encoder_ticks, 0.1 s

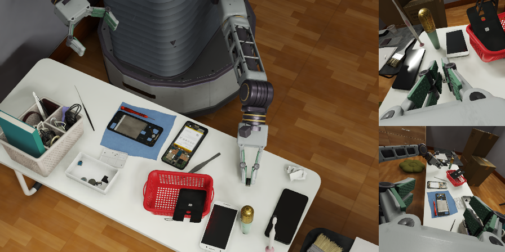R joints 11 20 -29 115 -117 63 -37, 491 55 263, 21 86 -47, 96 -26 -6, 112. L joints 5 -4 39 89 17 -40 151, 584 570 54, 75 29 -59, 36 -93 0, 12. Torso joints 96. Camera 1414 900 1558, -49 -30 -82, -48 87 -3
2169,2275,1720,3355,721,2767,1623,112,2106,2001,2497,3061,2239,1593,3764,12,96

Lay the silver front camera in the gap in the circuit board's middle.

2169,2275,1720,3355,721,2767,1623,112,2077,1980,2455,3101,2249,1582,3753,8,97
